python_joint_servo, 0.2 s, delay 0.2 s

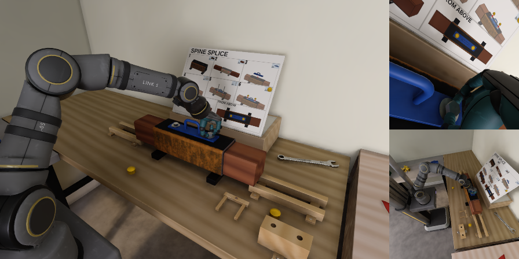R joints -30 36 -50 90 29 33 0, 594 -80 950, -3 2 -100, 90 -44 -3, 5, tips 14 26 90, 15 50 91, 6 36 54. Torso joints 511. Base. Camera 18 -418 1348, 72 50 -48, 57 -82 -2
arm.servo_j([-0.526, 0.633, -0.871, 1.563, 0.514, 0.576, 0.006])
arm.gripper.move(0.005)
arm.move_thumb(0.014, 0.026, 0.090)
arm.move_index(0.015, 0.050, 0.091)
arm.move_middle(0.006, 0.036, 0.054)
torso.move(0.511)
base.move(0.000, 0.000, 0.000)

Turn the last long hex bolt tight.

arm.servo_j([-0.740, 0.924, -1.188, 1.418, 0.427, 0.837, 0.745])
arm.gripper.move(0.000)
arm.move_thumb(0.016, 0.033, 0.087)
arm.move_index(0.016, 0.045, 0.088)
arm.move_middle(0.006, 0.037, 0.053)
